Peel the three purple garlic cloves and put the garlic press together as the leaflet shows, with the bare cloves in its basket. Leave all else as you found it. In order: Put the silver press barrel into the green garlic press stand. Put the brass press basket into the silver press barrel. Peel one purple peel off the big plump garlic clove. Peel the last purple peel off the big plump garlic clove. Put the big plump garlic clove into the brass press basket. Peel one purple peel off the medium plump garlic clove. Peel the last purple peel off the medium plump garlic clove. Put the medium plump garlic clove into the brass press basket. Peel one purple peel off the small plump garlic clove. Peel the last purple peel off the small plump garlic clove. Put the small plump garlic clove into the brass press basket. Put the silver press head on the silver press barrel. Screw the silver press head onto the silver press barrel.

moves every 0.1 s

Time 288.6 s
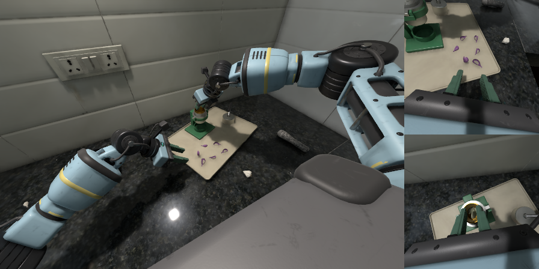C544 R500590388467584543579500561022e584528330 L484609332567569528538500408040e411585251 E473545

hold
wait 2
R505492501501499501514
R512485502501498501540
R521488504502497502540
R529496506503496503540
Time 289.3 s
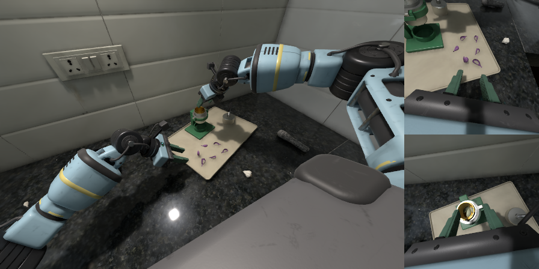C544 R506586390463582544577500564060e590528328 L484609332567569528538500408040e411585251 E473545

R538500508504495504539
R545499509504494505529
R549498510504493506500e540511480
R550499510505493506500
R550500510506493505500
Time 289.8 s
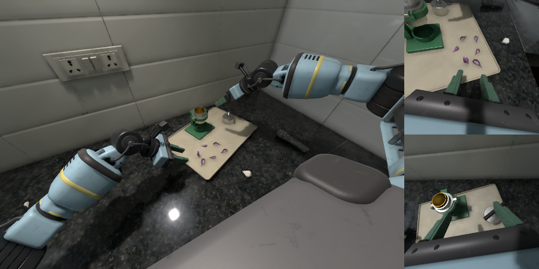C544 R531586395450574545568502573096e611534319 L484610332567569528538500408040e411585251 E473545

R549506510505493505500
R542517509505492506500
R534531507506492506500
R523541505506492506500
R513545503506493506500
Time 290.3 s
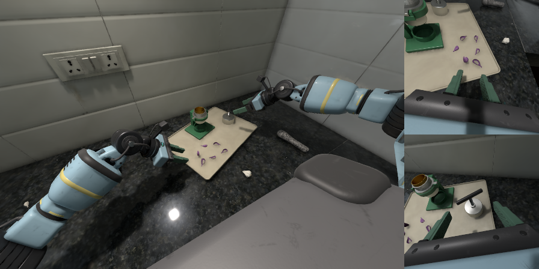C544 R549600399436563543557501582096e622544311 L484610332567569528538500408040e411585251 E473545

R507541502505494504500
R504530501503496503500
R501515500
hold
hold
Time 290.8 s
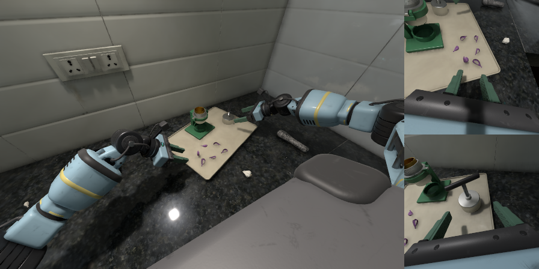C544 R551611399431559543553500585096e620551312 L484610332567569528538500408040e411585251 E473545

hold
R492507502
R484513505
R479517508
R480516510e481508515
R482516510e481507514
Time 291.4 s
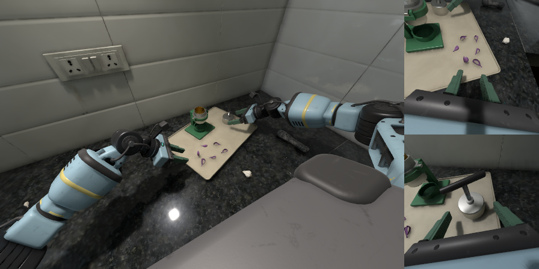C544 R543618402431559542553500585096e614554317 L484610332567569528538500408040e411585251 E473545

R485512510
R488510507
R491507505
R496504503
R499501501
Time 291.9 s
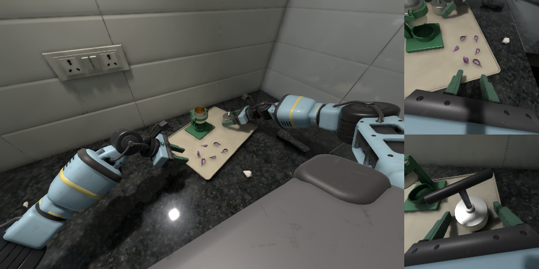C544 R538622405431559543553500585096e607557320 L484609332567569528538500408040e411585251 E473545

L500500500
R500500499500500500460
R500500500500500500460
R500500500500500500460
R500500500500500500460
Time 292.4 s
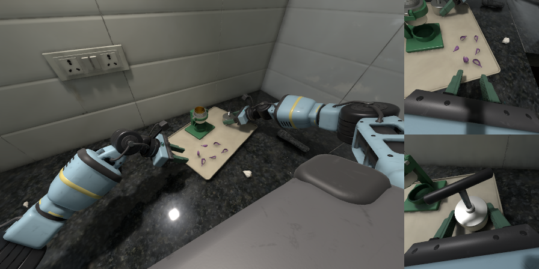C544 R537622405431559543553500585066e607557320 L484609332567569528538500408040e411585251 E473545

R500500500500500500460
R500500500500499500490
R500500500500500500490
R500500500500500500490
hold
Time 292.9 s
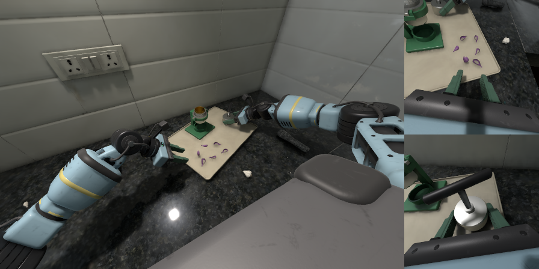C544 R538622405431559542552500585065e607557320 L484609332567569528538500408040e411585251 E473545

hold
hold
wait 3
R500489500500501500500
R499478500500503500500
R497467499501506500500
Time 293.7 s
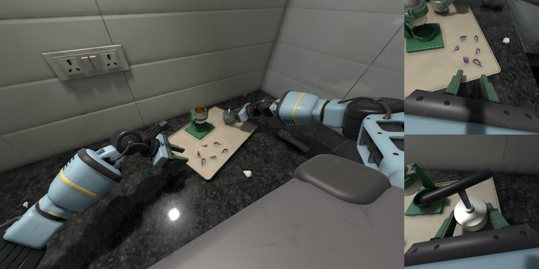C544 R537616405433559545555500583065e609554320 L484609332567569528538500408040e411585250 E473545

R495463498500508500500e509472497
R494461498500509500500e507471497
R494464498500509500500
R494466498500509501500
R494470497499508501500e496464500
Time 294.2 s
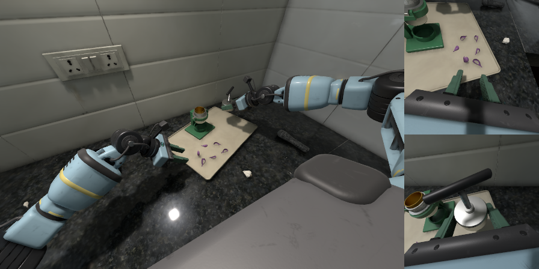C544 R534597404441559555568500573065e611537319 L484610332567569528538500408040e411585251 E473545

R493475496499507500500e496472500
R492478496500507500500e498482498
R491481496500506500500e500493499
R491489496499505500500e501502500
R490494496500505500500e501507502
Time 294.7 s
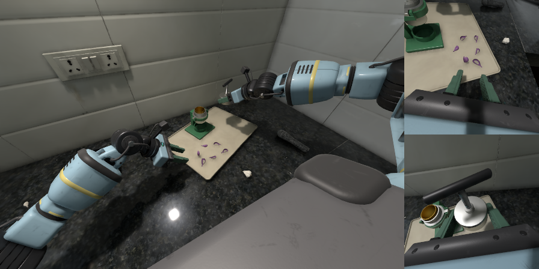C544 R530588402448559561576500565065e611529318 L484609332567569528538500408040e411585251 E473545

R486498494500505500500e498510503 Le500500500
R481498492500505501500e495510504
R479500491500505501500
R482500491501505500500
R490500495500503500500
